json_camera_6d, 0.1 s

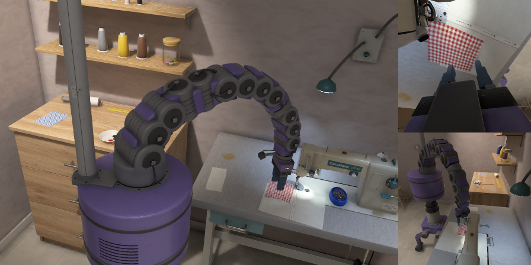R 329 211 1478, -6 87 49, 16 49 -86, 50. Base. Camera 953, 6 -87 -49
{"arm": {"position": [0.329, 0.211, 1.478], "rotation": [0.986, -0.029, 0.164, 0.157, 0.493, -0.856], "gripper": 0.050}, "base": [0.000, 0.000, 0.000]}

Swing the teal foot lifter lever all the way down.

{"arm": {"position": [0.327, 0.198, 1.480], "rotation": [0.993, -0.035, 0.111, 0.114, 0.485, -0.867], "gripper": 0.036}, "base": [0.000, 0.000, 0.000]}
